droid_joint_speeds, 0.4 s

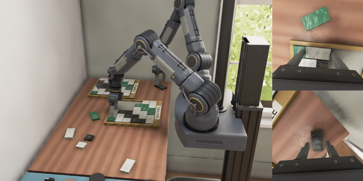R joints 43 21 -5 121 -28 26 18, 275 -446 41, 0 0 -100, -67 -74 0, 52. L joints -36 67 -10 78 -19 46 45, 507 -58 32, 8 7 -99, -1 -100 -7, 87. Torso joints 527. Base. Camera 189 1340 864, 12 -89 -44, -99 -13 -2

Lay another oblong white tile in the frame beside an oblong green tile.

[0.00, 0.00, 0.00, 0.00, 0.00, 0.00, 0.00, 0.53, 0.02, -0.07, 0.02, 0.01, -0.02, 0.05, -0.09, 0.21, 0.000, 0.000, 0.000, 0.000]
